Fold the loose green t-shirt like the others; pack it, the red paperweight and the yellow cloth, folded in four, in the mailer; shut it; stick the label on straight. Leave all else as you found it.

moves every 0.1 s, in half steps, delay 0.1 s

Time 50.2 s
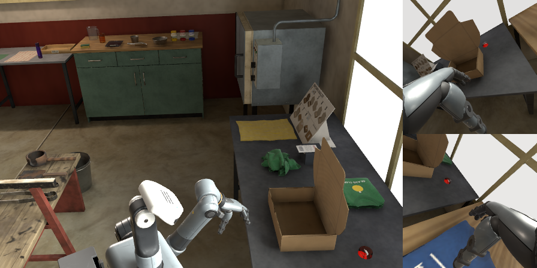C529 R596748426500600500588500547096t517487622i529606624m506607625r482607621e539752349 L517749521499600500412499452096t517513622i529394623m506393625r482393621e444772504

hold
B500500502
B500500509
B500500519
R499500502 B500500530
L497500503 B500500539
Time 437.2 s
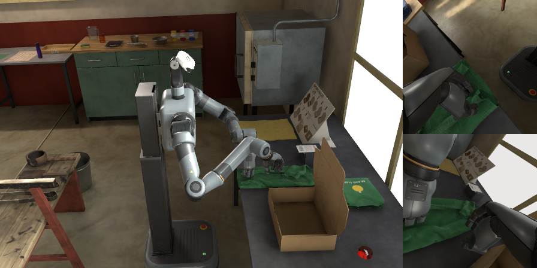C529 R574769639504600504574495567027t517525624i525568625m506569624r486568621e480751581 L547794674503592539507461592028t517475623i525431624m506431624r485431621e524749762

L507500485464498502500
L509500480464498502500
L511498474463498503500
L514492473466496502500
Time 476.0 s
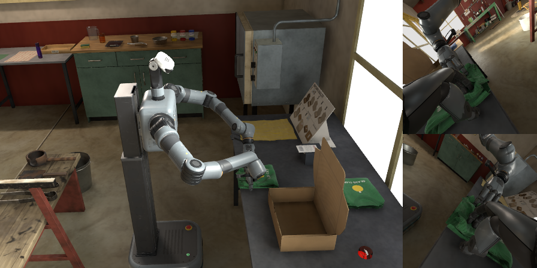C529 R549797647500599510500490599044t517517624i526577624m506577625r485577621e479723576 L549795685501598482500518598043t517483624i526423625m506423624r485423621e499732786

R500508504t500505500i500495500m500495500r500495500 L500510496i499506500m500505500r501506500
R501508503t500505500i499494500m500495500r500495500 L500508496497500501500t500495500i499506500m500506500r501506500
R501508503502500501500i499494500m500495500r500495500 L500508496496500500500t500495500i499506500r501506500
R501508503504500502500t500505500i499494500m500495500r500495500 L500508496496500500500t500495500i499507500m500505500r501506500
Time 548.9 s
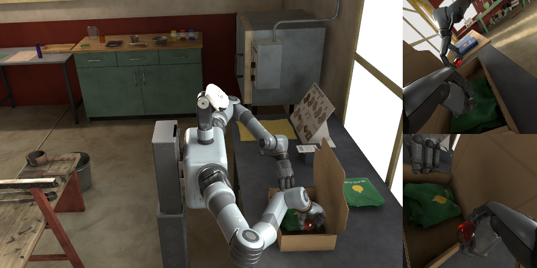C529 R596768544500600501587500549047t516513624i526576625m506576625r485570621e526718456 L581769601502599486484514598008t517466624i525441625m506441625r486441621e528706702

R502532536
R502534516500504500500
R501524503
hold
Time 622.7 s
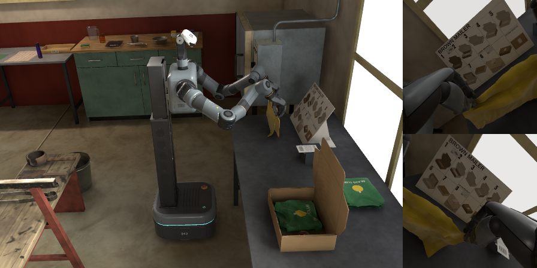C529 R607756772500600500600500500000t515537624i524550625m506551625r487547621e523729705 L607756828500600500400500500000t515464624i524451624m506452625r487452621e521757871

R502494496 L503494503
R503490497 L503490503
R504486495503502499500 L505486504500502500500
R504484495 L504486506
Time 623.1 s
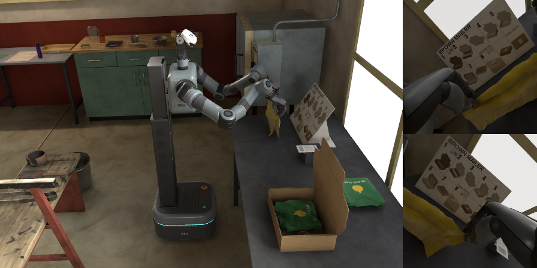C529 R607755772500600500600500500000t515537624i524550625m506551625r487547621e523728705 L608755829500600500400500500000t515464624i524451624m506452625r487452621e522756871

R503486493e502488496 L504486506
R502490495 L502490505
R502492496 L502492505
R501496498
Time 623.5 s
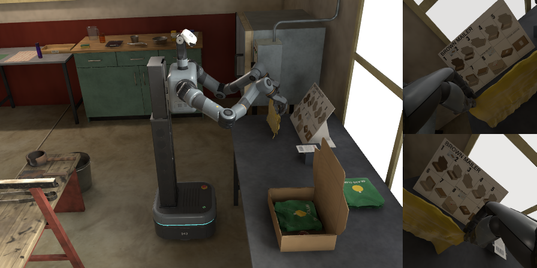C529 R608752771500600501600500499000t515537624i524550625m506551625r487547621e523727705 L609752829500600500400500501000t515464624i524451624m506452625r487452621e523755871

hold
R501500498
hold
hold
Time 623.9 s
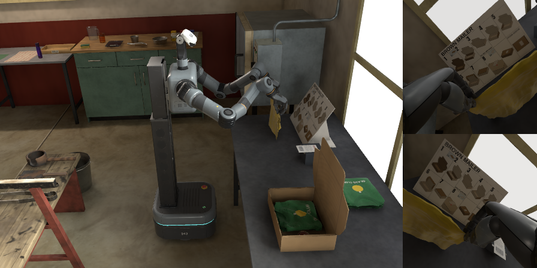C529 R609751771500600501600500499000t515537624i524550625m506551625r487547621e523726705 L609751830500600500400500501000t515464624i524451624m506452625r487452621e523754871

hold
hold
hold
hold
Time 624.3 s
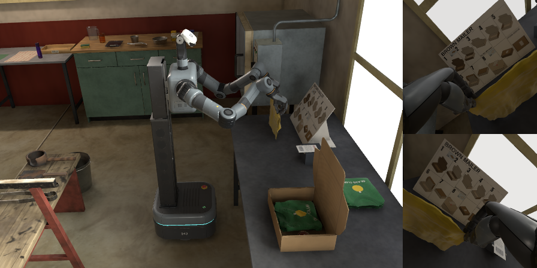C529 R609751771500600501600500499000t515537624i524550625m506551625r487547621e523726705 L609751830500600500400500501000t515464624i524451624m506452625r487452621e523754871

hold
hold
hold
hold
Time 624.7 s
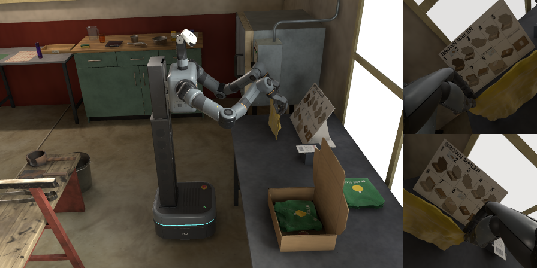C529 R609751771500600501600500499000t515537624i524550625m506551625r487547621e523726705 L609751830500600500400500501000t515464624i524451624m506452625r487452621e523754871

hold
hold
hold
hold
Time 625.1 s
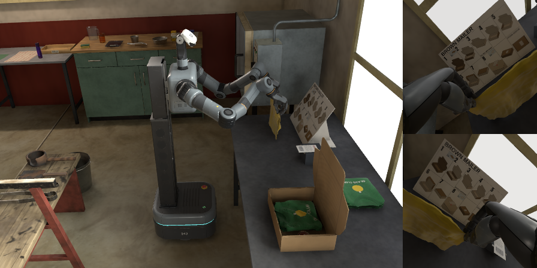C529 R609751771500600501600500499000t515537624i524550625m506551625r487547621e523726705 L609751830500600500400500501000t515464624i524451624m506452625r487452621e523754871

hold
hold
hold
hold
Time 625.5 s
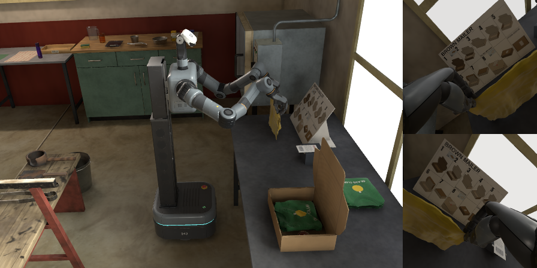C529 R609751771500600501600500499000t515537624i524550625m506551625r487547621e523726705 L609751830500600500400500501000t515464624i524451624m506452625r487452621e523754871

hold
R492506499499500497500 L493504501500500496500
R486512498498500495500 L486510502
R477520498499500493500 L477518503501500494500
R471524500499500493500 L471522500500500491500
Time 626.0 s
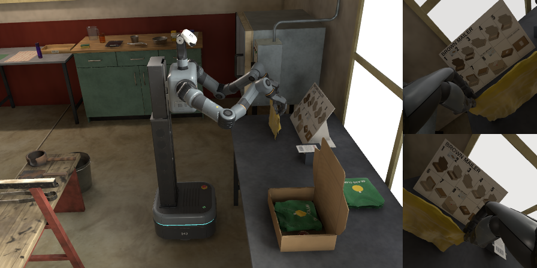C529 R607753771503600500600497499000t515537624i524550625m506551625r487547621e521728703 L607753830502600500400502501000t515464624i524451624m506452625r487452621e520757872

R470528500498500490500 L467526501500500489500
R470528500498500490500 L469528501500500489500
R468528499499500488500 L469528501499500488500
R468528499499500488500 L469528501499500488500
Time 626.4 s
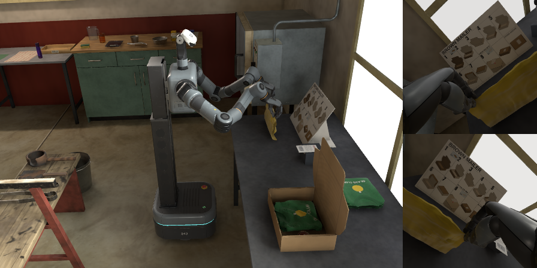C529 R601758771510600499600490499000t515537624i524550625m506551625r487547621e515732699 L601758830510599500401510501000t515464624i524451624m506452625r487452621e511764875

R470530500500500489500 L469528501500500489500
R470530500500500489500 L469530501501500487500
R470530500499500487500e469512482 L470530500499500487500
R470528500499502488500 L470528500499500488500
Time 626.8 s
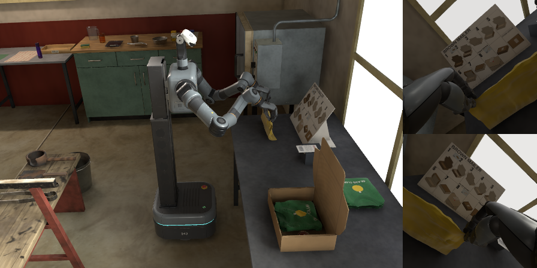C529 R594764771518598499598482499000t515537624i524549625m506551625r487547621e509736696 L595764830519598500402519501000t515464624i524451624m506452625r487452621e501769879

R470528500500500489500 L469528501500500489500
R470530498500500489500 L469528501500500489500
R470530498499500488500 L470528500499500488500
R470528500499500488500 L469528501499500488500
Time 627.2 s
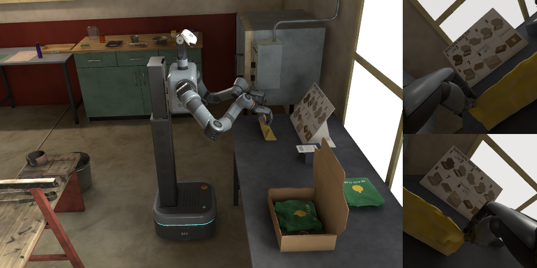C529 R589770771526597499597474499000t515537624i524549625m506551625r487547621e504738694 L590769830526597500403526501000t515464624i524451624m506452625r487452621e493772881

R470528500501500487500 L469530501499500488500
R470528500501500487500 L471528502499500487500
R470528500499500487500 L469528501501500487500
R470528500499500488500 L469528501501500487500
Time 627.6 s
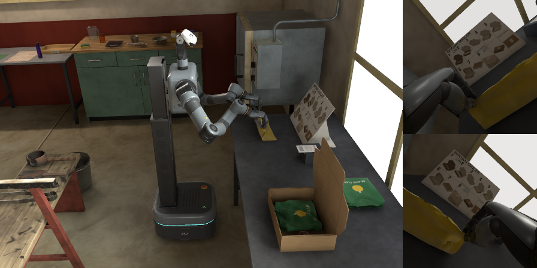C529 R583775771535594500594465499000t515537624i524549625m506551625r487547621e497742692 L584775830535594500406535501000t515464624i524451624m506452625r487452621e481774885

R470530500499500488500e472510494 L469528501499500487500
R470530498499502487500 L471528502499500488500
R470530498499502487500 L469528501499500488500
R470530500499500487500 L469528501499500487500
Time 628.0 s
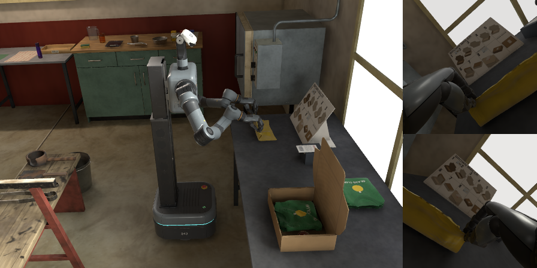C529 R577781771543590499590457499000t515537624i524549625m506551625r487547621e490745691 L577781830543590500410543500000t515464624i524451624m506452624r487452621e470774887

R470528500499500487500 L469528501499500487500e450492513
R470528500500500489500 L469528501499500487500
R470528500500500489500 L469528501501500487500
R468526499499500488500 L469526501501500487500
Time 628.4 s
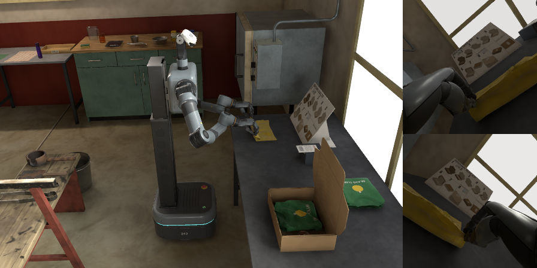C529 R570787771552586499586448499000t515537624i524549625m506551625r487547621e484748691 L571786830552585499415552500000t515464624i524451624m506452624r487452621e459773889

R468526499499500488500 L467526501499500488500
R469526497500500489500e481504498 L467526501499500488500
R474522499500500489500e487502499 L475522502500500489500
R483514499500500491500 L481516503
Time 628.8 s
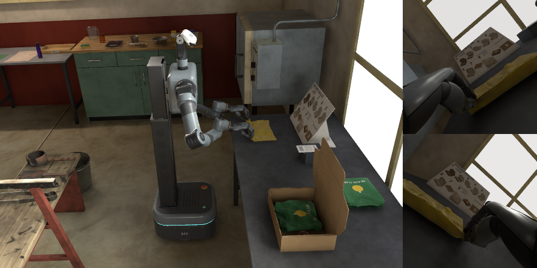C529 R563792771560580499580440499000t514537624i524549625m506551625r487547621e478750691 L563792830560580500420560500000t515464624i524451624m506452624r487452621e448770890

R492508499 L492508503499500497500
R498504499
hold
L501500503
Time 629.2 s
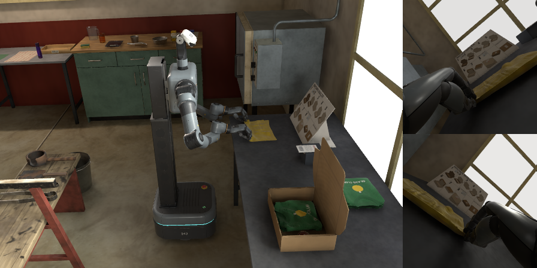C529 R561794771562579499579438499000t514537624i524549625m506551625r487547621e477750691 L562794830562578499422562500000t515464624i524451624m506452624r487452621e446770890

Rt507536483r500501500
R501500498t505526489i499488495m500494496r500505500 L499500502t505475489i499511495m500503497r500496500
Rt503506497i500504500m500506499r499509500 Lt503494497i500495500m500491500r499486501
R498502499t502492499i501515501m500515500r498520502 L497502501t502507499i501485501m500487500r499484500
R496502500t502489500i502517500m500513500r499515501 L497502501502500501500t501511500i502483500m500484500r499490500
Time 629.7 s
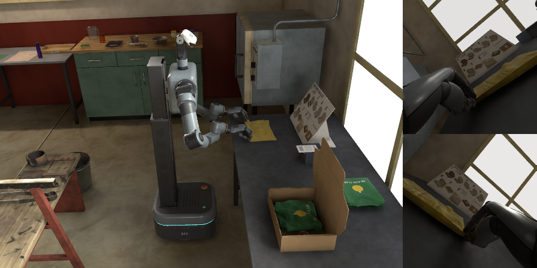C529 R561794771562579499579438499002t516538623i524554625m506558624r486558622e477750691 L561794830562579499421562500001t517462622i524445625m506444624r486441622e446770890

Rt501488501i501515499m500510500r499508499 L496502498t500512501i501485499m500488500r499493499
R497500501t500495501i501506500m500503500r500502499 L496502498t500506501i501494500m500494501
Rt500499500i500501500 Lt500501500i500499500
Rr500501500 L500500500
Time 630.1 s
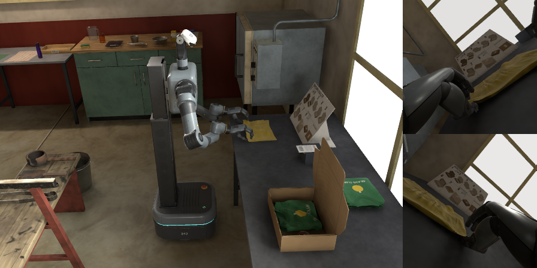C529 R560794771562579499579438499023t517528624i525567625m506567625r486566621e476750691 L561794830562579500421562501024t517473623i525433625m506433625r486434621e446769890

Li500501500
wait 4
R491498500501500503500 L491498500499500502500
R479496502500500504500 L480496500
R469492501499500506500 L469492501500500504500
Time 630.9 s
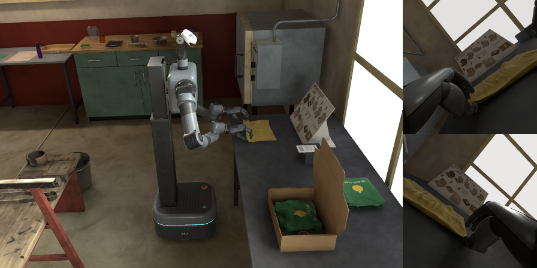C529 R558794771560580499580440499023t517528624i525567625m506567625r486567621e475750690 L559794830561579500421561501023t517473623i525433625m506433625r486434621e444769891

R464488502500500509500 L466486502500502509500
R471480500497494516500 L474478504503506517500
R487470501492488523500 L488470503507512523500
R498464499491484525500 L497466503508516526500
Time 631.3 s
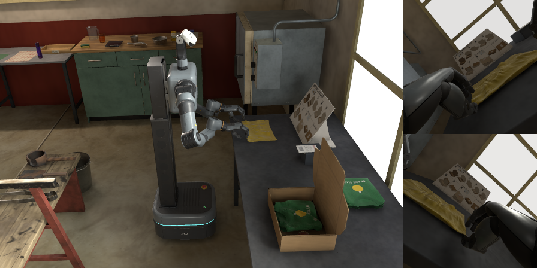C529 R552791771553585499585447502023t517527624i525567625m506566625r486567621e473748689 L553791830554584499416554504023t517473623i525433625m506433625r486434621e441767892

R503464499493482525500 L504466502510516526500
R507468499493482525500 L510470502509518524500
R515470500494480524500e535446481 L514474502507520523500
R522474501493478521500e533448484 L521474503507522523500
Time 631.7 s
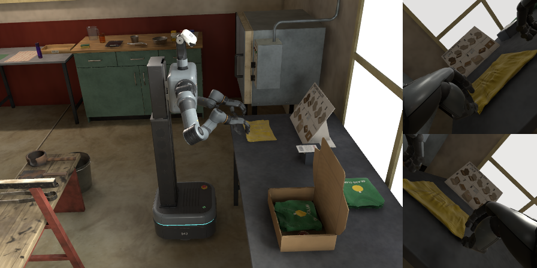C529 R553784771536593500592464516023t517527624i525567625m506566625r486567621e477738684 L554784831537593498409537519023t517473623i525433625m506433625r486434621e450767898

R524474500493478521500e505492498 L525476502508522521500
R524476500495478522500e472554518 L525476502508522521500
R523476497495478522500e479562523 L523476502506522520500
R519480496495482515500e507524514 L519480502505518518500
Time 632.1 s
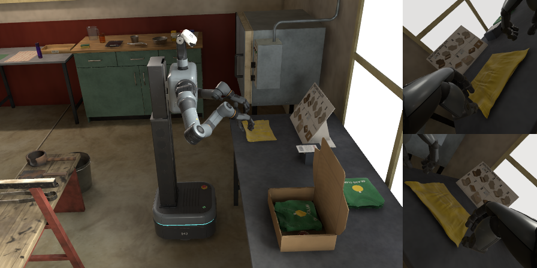C529 R558779771521598501592480533023t517527624i525567625m506566625r486567621e479737683 L559779831522598499409521536023t517473623i525433625m506433625r486434621e467765904

R515486500497486512500e522494501 L515486500503512512500
Re516490498 L509492500501506507500
R503498499499498502500
R498500499
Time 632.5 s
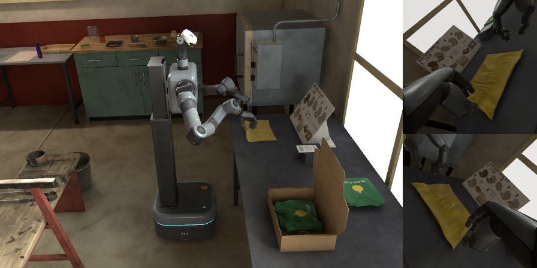C529 R560777771513599500590488541023t517527624i525567625m506566625r486567621e481739685 L561776831514599499411513543023t517473623i525433625m506433625r486434621e477762906

hold
R502500501t500497500i500502500m500503500r500503500 L500500500500500500500t500503501i500497500m500497500r500496500
R510500502500494500500t500491500i501508500m500508500r499508500 L503502497500506500500t500509500i501491500m500491499r499491500
R521502507499486502500t500486500i501513500m500513500r499511500 L505502494499514502500t500514500i501486500m500486499r499486500
